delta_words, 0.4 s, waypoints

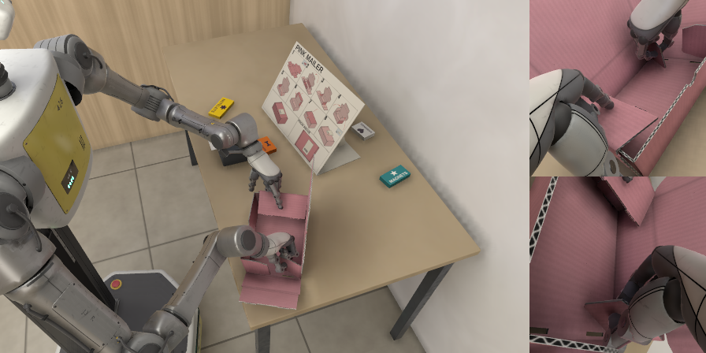R 67 1049 579, 39 88 -28, 59 0 81, 0, tips 18 42 121, 20 56 122, 7 50 65, -11 47 60. L 2 1015 799, -1 98 -20, -78 12 62, 75, tips 9 10 133, 17 -114 134, 7 -47 80, -11 -43 71. Base. Camera 1884, 0 75 66, 100 0 0

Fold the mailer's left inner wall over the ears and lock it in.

R right 1 down 13 near 2 tipleft 1t504528485i506476481m500499503r500500500 L right 6 down 2 near 12 tipaway 4 ccw 13 tipright 2 close 1t501499500i499501501m500500500r500500500 B500500500
